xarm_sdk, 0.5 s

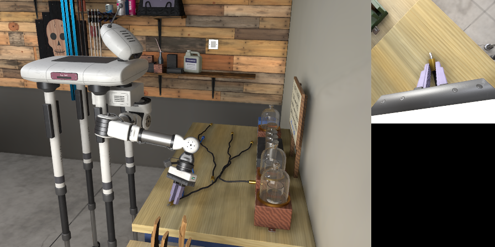R 538 -455 15, -22 -39 -89, -86 51 -1, 14. Base. Camera 822 -1597 728, -20 93 -32, 98 21 1
arm.set_servo_cartesian([537.9, -455.5, 15.4, -179.1, -26.8, -120.9])
arm.set_gripper_position(109)
base.move(0.0, 0.0, 0.0)

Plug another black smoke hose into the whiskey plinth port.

arm.set_servo_cartesian([543.6, -457.1, 40.9, -179.0, -26.7, -118.4])
arm.set_gripper_position(0)
